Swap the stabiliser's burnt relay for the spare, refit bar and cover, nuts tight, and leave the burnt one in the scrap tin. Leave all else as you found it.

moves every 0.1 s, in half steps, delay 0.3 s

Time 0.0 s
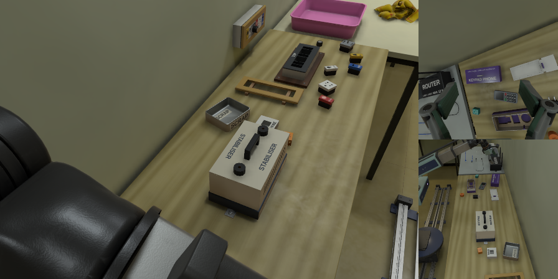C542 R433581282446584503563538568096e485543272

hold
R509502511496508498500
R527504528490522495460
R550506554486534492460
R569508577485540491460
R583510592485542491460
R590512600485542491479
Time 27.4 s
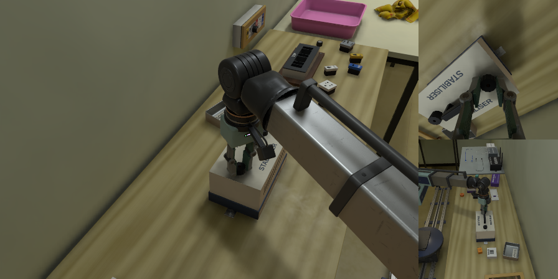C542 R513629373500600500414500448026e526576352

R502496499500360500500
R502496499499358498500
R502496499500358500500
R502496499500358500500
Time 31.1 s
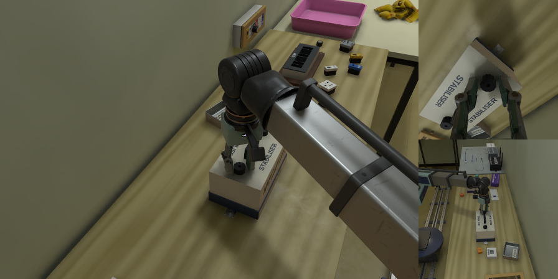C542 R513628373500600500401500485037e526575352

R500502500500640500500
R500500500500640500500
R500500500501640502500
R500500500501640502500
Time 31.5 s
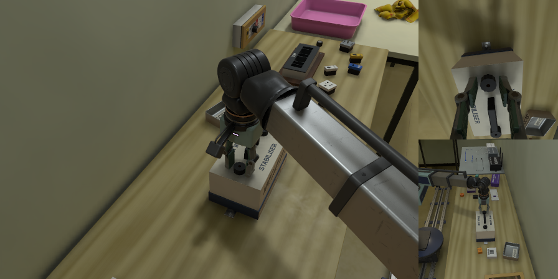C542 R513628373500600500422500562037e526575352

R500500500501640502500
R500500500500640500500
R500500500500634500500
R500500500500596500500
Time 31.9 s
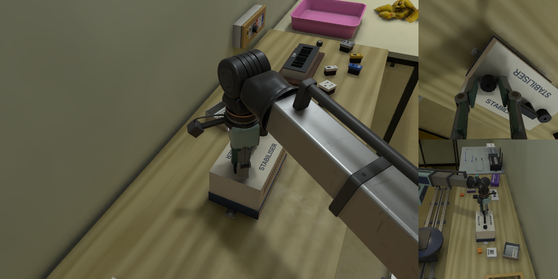C542 R513629373500600500492500600037e526576352

R500500500500552500500
hold
R500500500500504500463
hold
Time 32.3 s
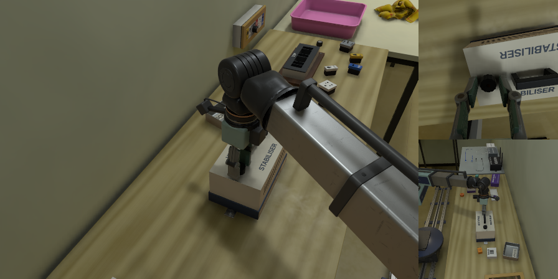C542 R513629373500600500563500578037e526576352

hold
hold
R500500500500492500500
R500500500500454500500
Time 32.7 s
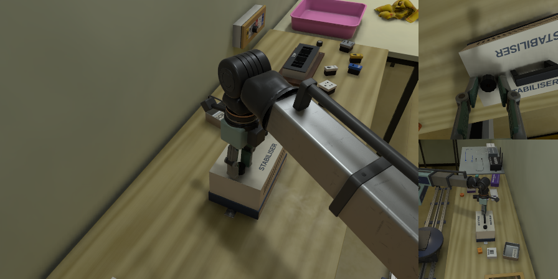C542 R513629373500600500569500573027e526576352

R500500500500410500500
R500500500500376500500
R500500500500364500500
R500500500500360500500
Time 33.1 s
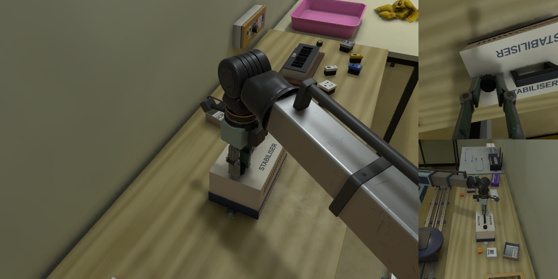C542 R513629373500600500564500577026e526576352

R500500500500358500500
R500500500500358500500
R500500500500358500500
R500498500500360500500
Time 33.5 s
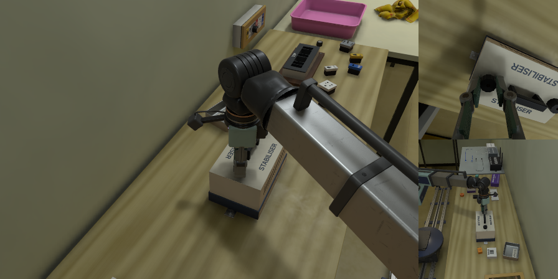C542 R513629373500600500495500600026e526575352

R500498500500360500500
R500498500500358500500
R500498500500358500500
R500498500500358500500
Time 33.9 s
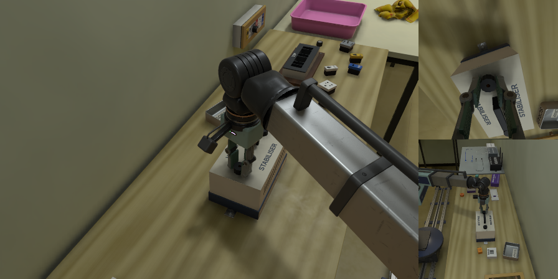C542 R513629373500600500423500564026e526575352

R500498500500358500500
R500498500500358500500
R500498500500358500500
R500498500500360500500
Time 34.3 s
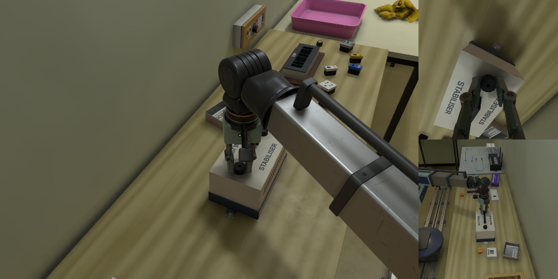C542 R513629373500600500401500487026e526575352

R500498500500360500500
R500498500500360500500
R500498500500358500500
R500496500500358500500
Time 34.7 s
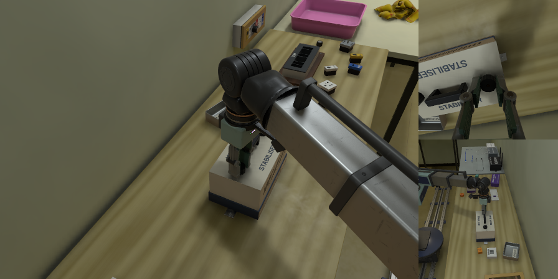C542 R513628373500600500442500418026e526575352

R500496500500358500500
R500496500500358500500
R500496500500358500500
R500496500500358500500
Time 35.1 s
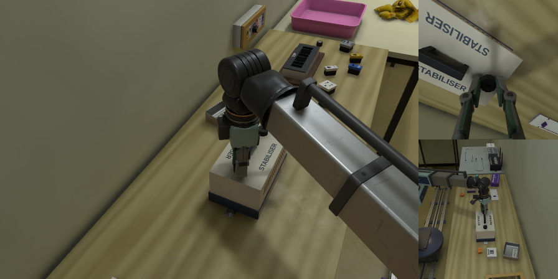C542 R513628373500600500520500402026e526575352

R500496500500358500500
R500496500500358500500
R500496500500366500500
R500496500500404500500
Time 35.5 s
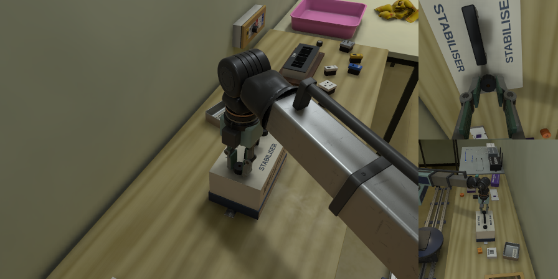C542 R513628373500600500586500449026e526575352

hold
hold
hold
hold
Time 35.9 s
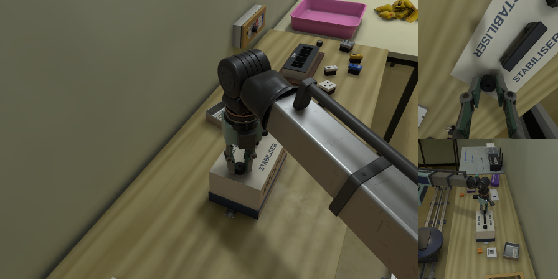C542 R513628373500600500598500522026e526575352

R500496500500502500511
R500496500500514500500
R500496500500552500500
R500500500500594500500
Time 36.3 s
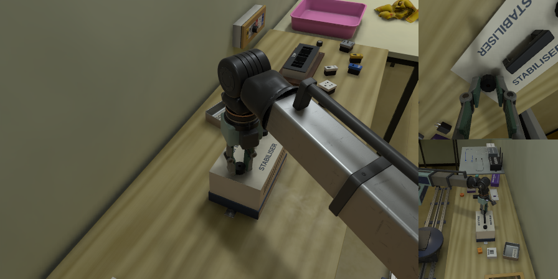C542 R513628373500600500596500529026e526575352

R502502499500624500500
R502502499500636500500
R500502500500638500500
R500500500500640500500
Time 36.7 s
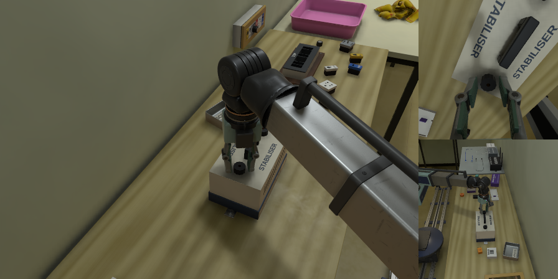C542 R513628373500600500600500496037e526575352

R500500500500640500500
R500500500500640500500
R500500500500640500500
R500500500500642500500
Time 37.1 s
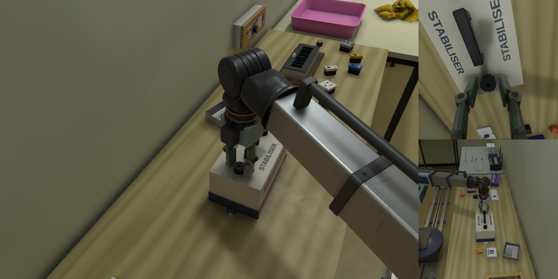C542 R513628373500600500566500425037e526575352

R500500500500642500500
R500502500500640500500
R500502500500640500500
R500502500500640500500
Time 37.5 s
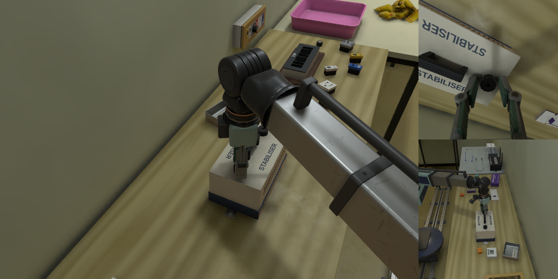C542 R513628373500600500490500400037e526575352

R500500500500640500500
R500500500500640500500
R500500500500640500500
R500500500500642500500
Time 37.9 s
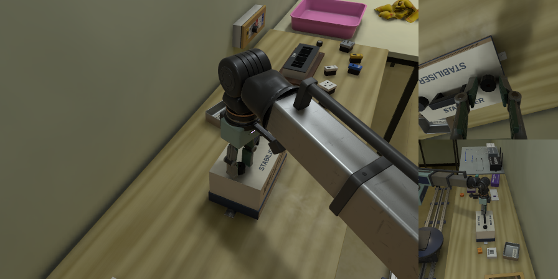C542 R513628373500600500421500439037e526575352

R500500500500642500500
R500500500500640500500
R500500500500640500500
R500500500500640500500
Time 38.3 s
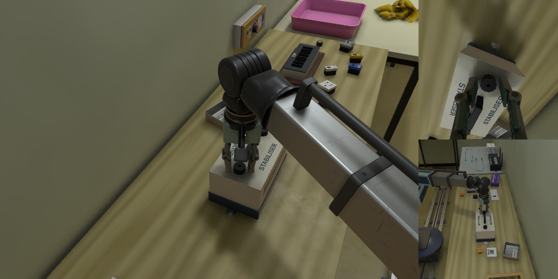C542 R513628373500600500401500516037e526575352

R500500500500640500500
R500500500500640500500
R500502500500640500500
R500502500500642500500
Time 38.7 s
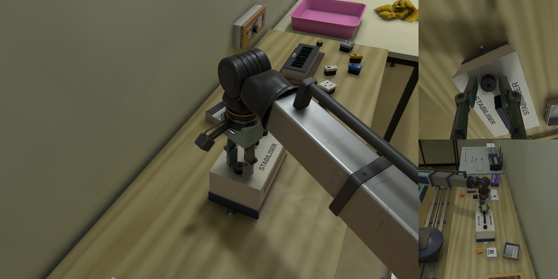C542 R513628373500600500444500583037e526575352

R500502500500642500500
R500500500500634500500
R500500500500594500500
R500500500500550500500
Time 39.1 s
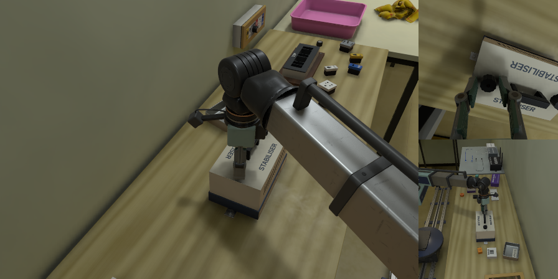C542 R513629373500600500523500597037e526575352

hold
R500500500502504499463
hold
hold
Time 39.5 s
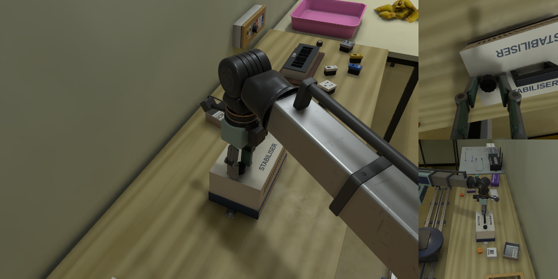C542 R513629373500600500568500573037e526575352

R500500500500500500500
R500500500500492500500
R500500500500454500500
R500500500500410500500
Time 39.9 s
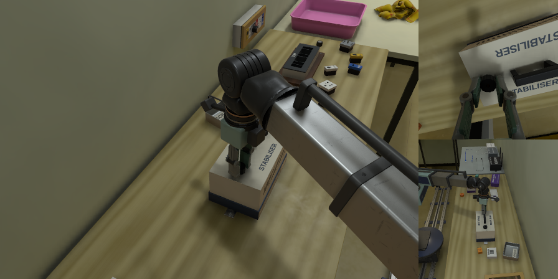C542 R513629373500600500568500573026e526575352

R500498500500378500500
R500498500500364500500
R500498500500360500500
R500498500500358500500
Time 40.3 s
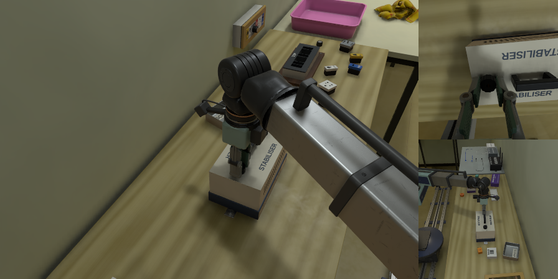C542 R513629373500600500543500590025e526575352

R500498500500358500500
R500498500500358500500
R500498500500358500500
R500498500500360500500
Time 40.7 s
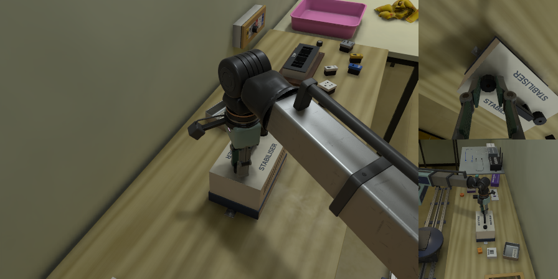C542 R513628373500600500464500593025e526575352

R500498500500360500500
R500498500500358500500
R500496500500358500500
R500496500500358500500
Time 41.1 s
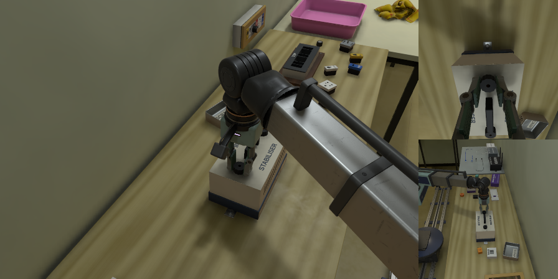C542 R513628373500600500407500538025e526575352

R500496500500358500500
R502496499500358500500
R502496499500360500500
R502496499500360500500
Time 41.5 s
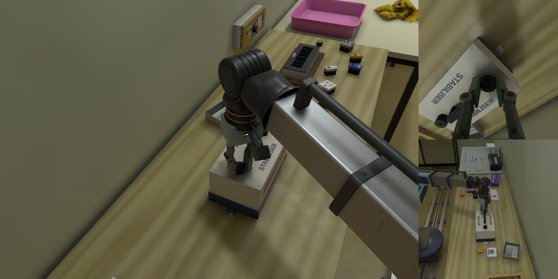C542 R513628373500600500410500457026e526575352

R502496499500360500500
R500498500500358500500
R500500500500358500500
R500500500500358500500
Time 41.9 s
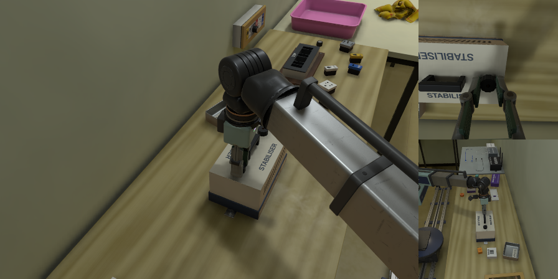C542 R513628373500600500469500405026e526575352

R500500500500358500500
R500500500500358500500
R500500500500358500500
R500498500500360500500
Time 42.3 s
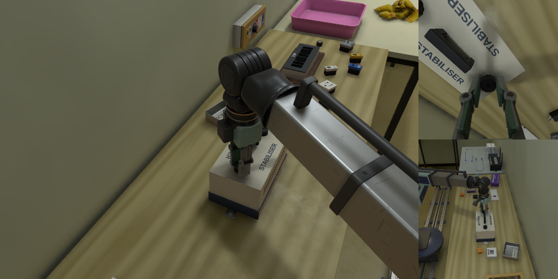C542 R513628373500600500549500413026e526575352

R500498500500360500500
R500498500500366500500
R500500500500404500500
R500500500501448502500
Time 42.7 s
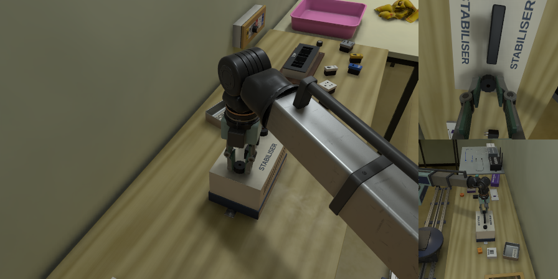C542 R513628373500600500597500477026e526575352

hold
hold
hold
hold
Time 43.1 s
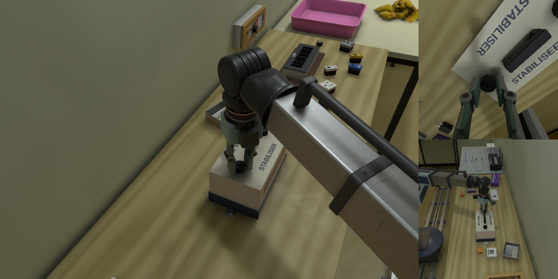C542 R513628373500600500596500528026e526575352

R500494500499516498500
R498488501499530498500
R491478505500544500500
R479474511500546500500
R452476525500548500500
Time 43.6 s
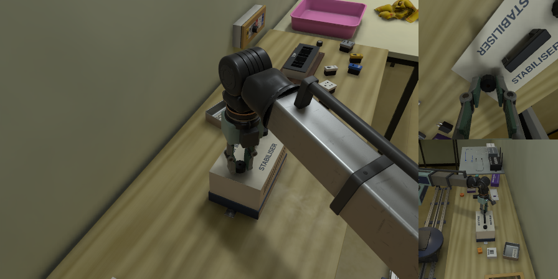C542 R513627373500600500597500525025e526574352

R427484538500546500500
R407494551500546500500
R400504555500546500500
R407514551500548500500
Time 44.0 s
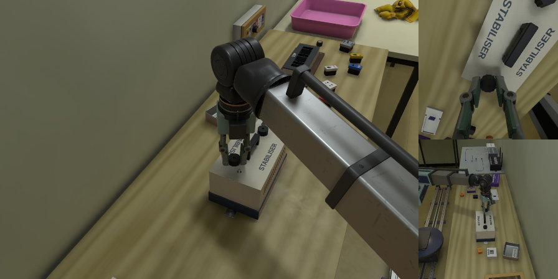C542 R508623376500600500600500498025e523571354

R419526543501548502500
R437540534501548502500
R455554526501546502500
R470572516500546500500
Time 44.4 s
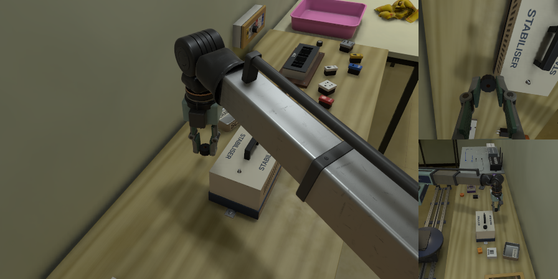C542 R492624384501600500596499471025e508571363

R484588508500546500500
R492604503500548500500
R498608501500548500500
R500592500500548500500
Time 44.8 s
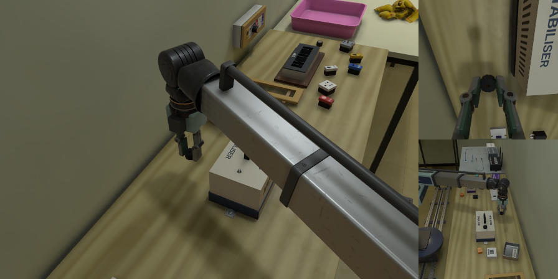C542 R485634389500600500584500446026e500578368

R500570500500544500500
R500546500500536500500
R500530500500524500500
R500516500500514500500
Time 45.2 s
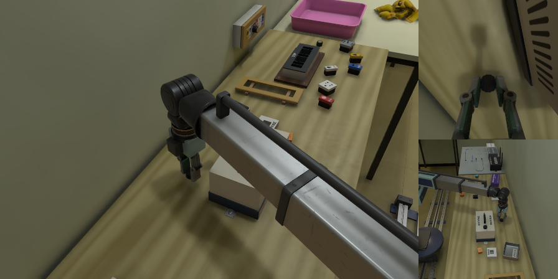C542 R484651389500600500566500425026e499593369

hold
hold
hold
R500502500
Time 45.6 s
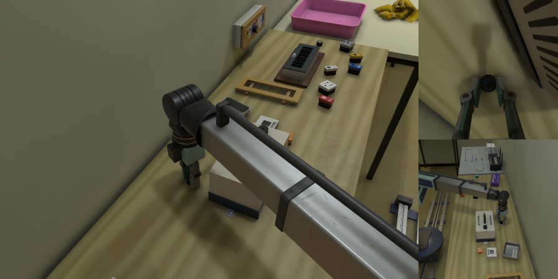C542 R484655389500600500554500416026e499599369

R500502500500498500516
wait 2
R500500500
R500494500500504500500
R500472500500518500500
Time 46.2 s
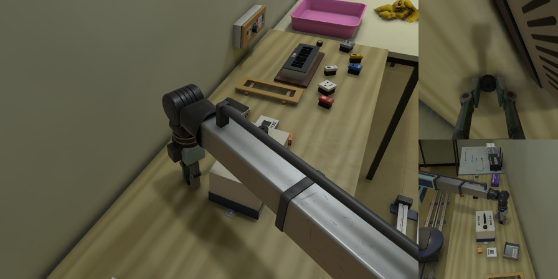C542 R484655389500600500554500416030e499599369

R500446500500532500500
R500412500500544500500
R503392501500548500500
R509390504500550500500
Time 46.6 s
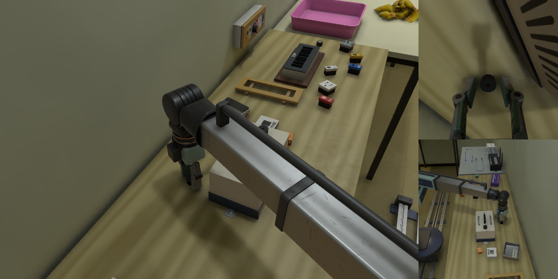C542 R484654389500600500552500415042e499598369

R518400506500550500500
R531418512500550500500
R546434517500550500500
R570448525500550500500
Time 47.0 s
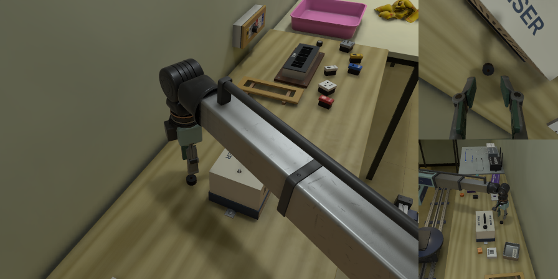C542 R484638389500600500528500404042e499584369

R591458533500552500500
R610462540500550500500
R622464545500550500500
R624466545500550500500
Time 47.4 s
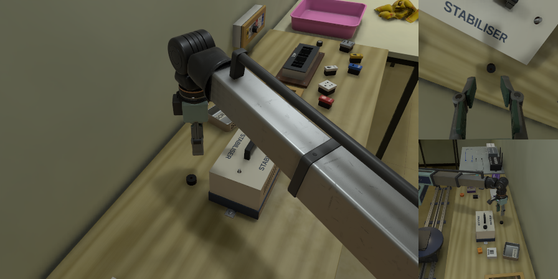C542 R491626392500600500498500400042e505573371

R618470542499550498500
R602482536499550498500
R584500530499550498500
R564522524502550499500
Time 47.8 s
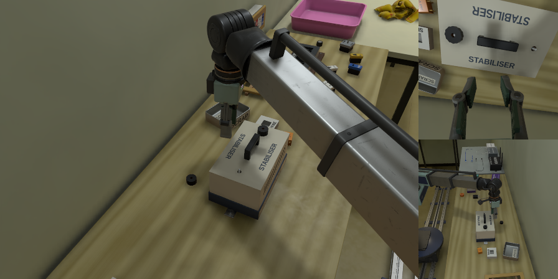C542 R511619399499600500469500405042e523567377

R548542517502550499500
R528554511502550499500
R515556505500550500500
R506546501500544500500
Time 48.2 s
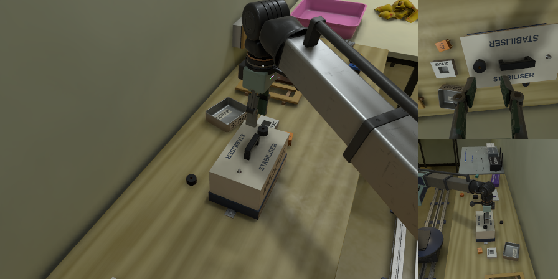C542 R526618404500600500442500418042e536566382

R502534499500534500500
R500518500500522500500
hold
hold
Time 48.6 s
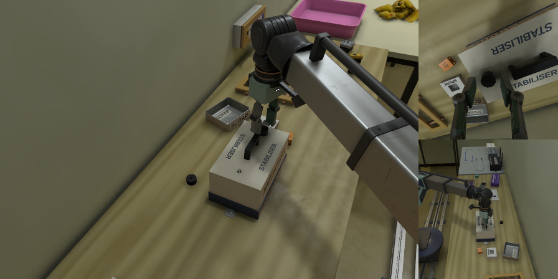C542 R530627406500600500421500438042e540574383

hold
hold
hold
R500500500500500500460
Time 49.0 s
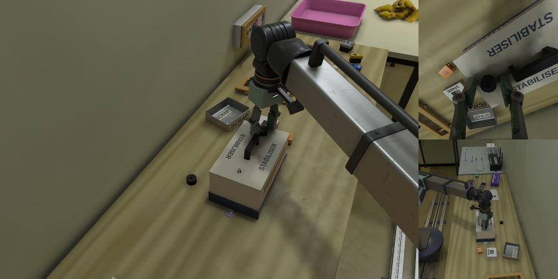C542 R530629406500600500416500446042e540576383

R500500500500500500460
R500502500500500500460
R500502500500500500460
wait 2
R500500500500492500500
R500500500500456500500
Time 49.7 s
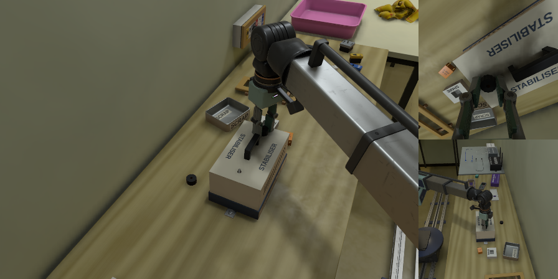C542 R530629406500600500416500446026e540576383

R500500500500414500500
R500500500500382500500
R500500500500372500500
R500498500500368500500
R500498500500368500500
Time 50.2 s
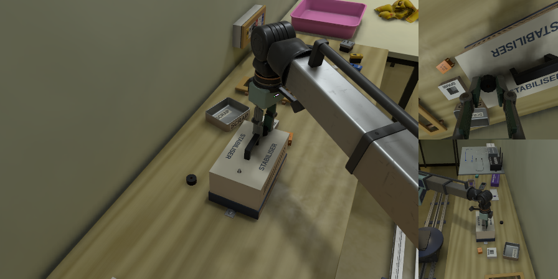C542 R530629406500600500428500430026e540576383

R500498500500368500500
R500498500500368500500
R500498500500366500500
R500498500500366500500
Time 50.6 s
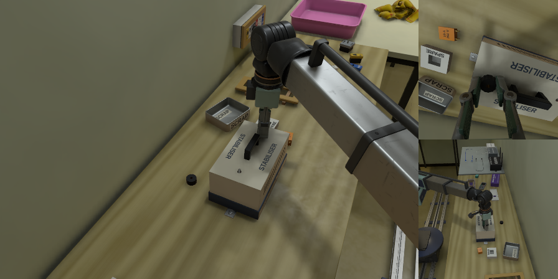C542 R530629406500600500496500400026e540576383

R500496500500368500500
R500496500500368500500
R500496500500368500500
R500496500500374500500
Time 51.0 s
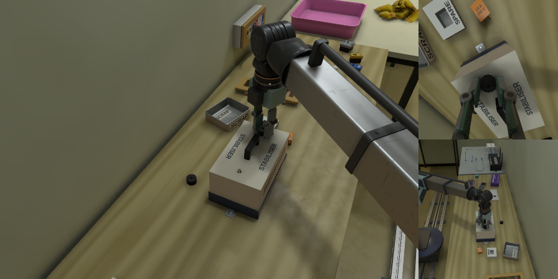C542 R530629406500600500567500426026e540576383

R500496500500410500500
R500496500500452500500
hold
R500496500500496500500
